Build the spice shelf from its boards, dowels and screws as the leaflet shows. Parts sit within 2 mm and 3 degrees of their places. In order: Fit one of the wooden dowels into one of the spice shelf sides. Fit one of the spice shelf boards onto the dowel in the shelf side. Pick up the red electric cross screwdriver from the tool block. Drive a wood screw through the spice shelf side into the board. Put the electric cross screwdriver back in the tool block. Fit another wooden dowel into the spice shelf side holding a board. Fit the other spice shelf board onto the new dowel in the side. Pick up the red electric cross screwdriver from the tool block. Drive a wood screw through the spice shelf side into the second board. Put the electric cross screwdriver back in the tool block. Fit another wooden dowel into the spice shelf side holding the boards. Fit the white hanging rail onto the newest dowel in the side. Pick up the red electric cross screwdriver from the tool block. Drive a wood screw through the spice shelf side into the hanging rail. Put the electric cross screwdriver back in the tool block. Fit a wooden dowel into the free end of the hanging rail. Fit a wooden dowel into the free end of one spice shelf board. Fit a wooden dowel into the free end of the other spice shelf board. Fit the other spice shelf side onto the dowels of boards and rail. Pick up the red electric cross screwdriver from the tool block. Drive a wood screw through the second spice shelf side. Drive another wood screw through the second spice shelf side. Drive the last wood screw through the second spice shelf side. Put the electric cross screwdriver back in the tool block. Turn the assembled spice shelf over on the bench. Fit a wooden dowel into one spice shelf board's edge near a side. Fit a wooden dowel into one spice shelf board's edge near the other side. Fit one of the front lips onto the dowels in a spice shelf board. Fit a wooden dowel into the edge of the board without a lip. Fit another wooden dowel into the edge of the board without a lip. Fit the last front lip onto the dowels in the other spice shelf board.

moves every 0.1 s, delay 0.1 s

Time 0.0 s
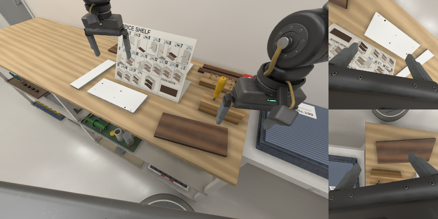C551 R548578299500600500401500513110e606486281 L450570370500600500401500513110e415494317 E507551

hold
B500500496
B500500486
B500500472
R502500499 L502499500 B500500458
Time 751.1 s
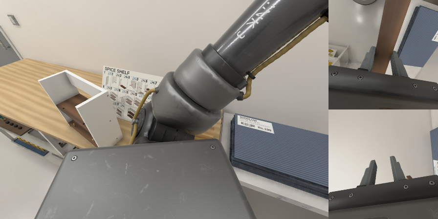C542 R651529215566502575499600499032e582542106 L603549259503600507536493593035e551477296 E585542

hold
R500500500
hold
hold
B495500495
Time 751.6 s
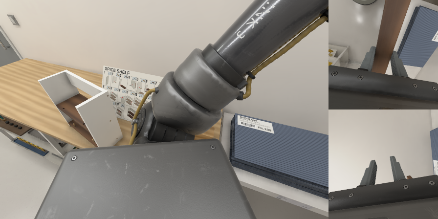C542 R650529215566502575499600499032e582542105 L603549259503600507536493593035e551477296 E585542

B485500486
B473501475
R493497497 L494497497 B461501464
L492496496 B451502457
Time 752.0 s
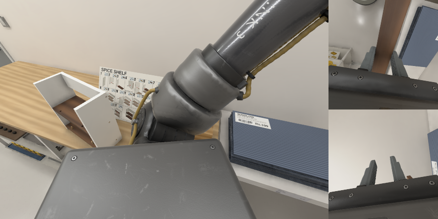C542 R650529215566502575498600499032e580542105 L603549259502600507536493593035e549477295 E585542

R494497497 L494497497 B444502450
B440503446
B437503443
B437503444
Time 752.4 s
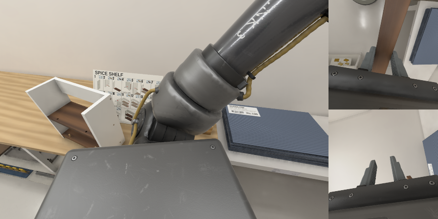C542 R651529214566502575499600499032e587543108 L603549258503600507536492593035e553477298 E585542

B439503446
B444503451
B453502459
B463501468
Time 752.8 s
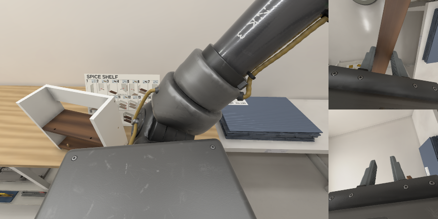C542 R651528214566501575499600499032e587543108 L603549258503600507536492593035e553477297 E585542

L505502504 B474501478
R505503504 B487501488
R505502504 L504501503 B496500498
B500500505
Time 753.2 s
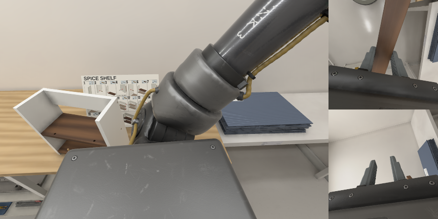C542 R651529215566501575499600499032e582543106 L603549258503600507536492593035e551477296 E585542

B501500510
B501500515
B500500520
B500500525
